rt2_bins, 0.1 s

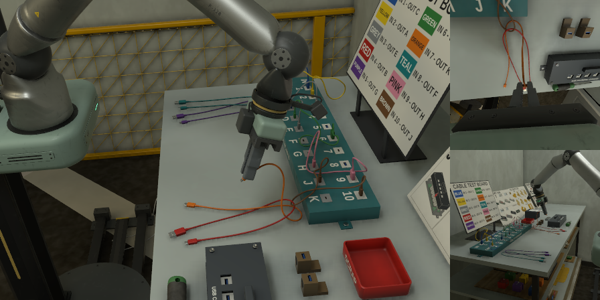R 501 -328 132, -32 -10 -94, 8 -99 9, 9. Camera 432 -1041 656, 3 83 -55, 100 -7 -5

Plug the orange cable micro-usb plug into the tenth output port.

0 145 128 128 127 98 129 255
